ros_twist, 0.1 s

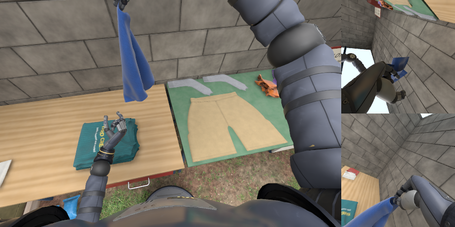R 577 94 1483, 14 48 -87, 24 83 50, 0, tips 13 39 125, 17 50 125, 6 45 63, -10 43 56, -22 42 51. L 465 223 1115, 83 27 50, -31 95 0, 22, tips 15 -21 125, 15 -73 126, 6 -44 74, -10 -40 66, -21 -39 59. Base. Head -5 55. Camera 122 -6 1597, 57 -5 -82, -9 -100 0

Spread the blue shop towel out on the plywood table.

right_twist: {linear: {x: 0.000, y: 0.000, z: 0.000}, angular: {x: 0.00, y: 0.00, z: 0.00}}
right_gripper: {position: 0.000}
right_thumb: {thumb_x: 0.000, thumb_y: 0.000, thumb_z: 0.000}
right_index: {index_x: 0.000, index_y: 0.000, index_z: 0.000}
right_middle: {middle_x: 0.000, middle_y: 0.000, middle_z: 0.000}
right_ring: {ring_x: 0.000, ring_y: 0.000, ring_z: 0.000}
right_little: {little_x: 0.000, little_y: 0.000, little_z: 0.000}
left_twist: {linear: {x: -0.005, y: -0.059, z: 0.001}, angular: {x: 0.07, y: -0.18, z: 0.09}}
left_gripper: {position: 0.022}
left_thumb: {thumb_x: 0.000, thumb_y: 0.000, thumb_z: 0.000}
left_index: {index_x: 0.000, index_y: 0.000, index_z: 0.000}
left_middle: {middle_x: 0.000, middle_y: 0.000, middle_z: 0.000}
left_ring: {ring_x: 0.000, ring_y: 0.000, ring_z: 0.000}
left_little: {little_x: 0.000, little_y: 0.000, little_z: 0.000}
cmd_vel: {linear: {x: 0.000, y: 0.000}, angular: {z: 0.00}}
head: {pan: 0.00, tilt: 0.00}
